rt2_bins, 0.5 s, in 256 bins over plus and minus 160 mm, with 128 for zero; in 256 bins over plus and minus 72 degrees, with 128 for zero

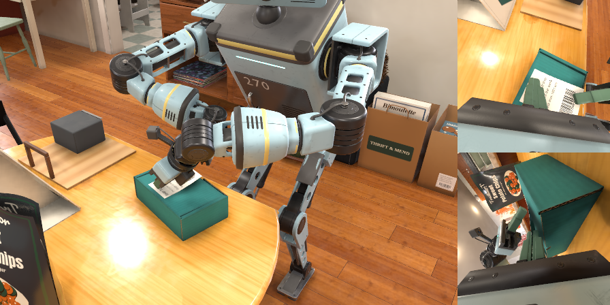R 521 11 82, 93 34 -17, -19 4 -98, 0. L 619 7 89, 1 -62 -78, -100 -2 0, 0. Base. Camera 1183 651 690, -68 -52 -52, -61 80 0

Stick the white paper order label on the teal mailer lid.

0 126 127 131 128 128 128 229 128 127 121 128 128 128 254 128 128 128
